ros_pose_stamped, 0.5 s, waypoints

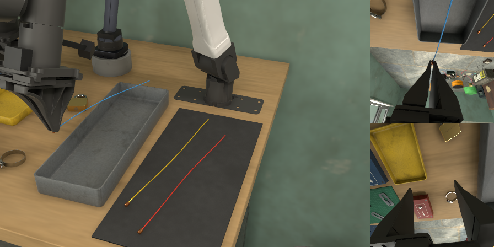R 278 -32 931, -1 -5 -100, 0 100 -5, 75. L 437 135 928, 39 -1 -92, 11 99 3, 5. Camera 886 492 1285, -79 -26 -55, -32 95 2
right_pose: {position: {x: 0.2781, y: -0.0322, z: 0.9311}, orientation: {x: -0.002, y: -1.000, z: 0.024, w: 0.005}}
right_gripper: {position: 0.0750}
left_pose: {position: {x: 0.4374, y: 0.1351, z: 0.9281}, orientation: {x: 0.056, y: 0.978, z: 0.006, w: 0.201}}
left_gripper: {position: 0.0048}

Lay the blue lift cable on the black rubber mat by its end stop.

right_pose: {position: {x: 0.2780, y: -0.0321, z: 0.9310}, orientation: {x: -0.002, y: -1.000, z: 0.024, w: 0.005}}
left_pose: {position: {x: 0.4630, y: 0.3261, z: 0.9263}, orientation: {x: -0.002, y: 0.981, z: 0.014, w: 0.194}}
left_gripper: {position: 0.0000}
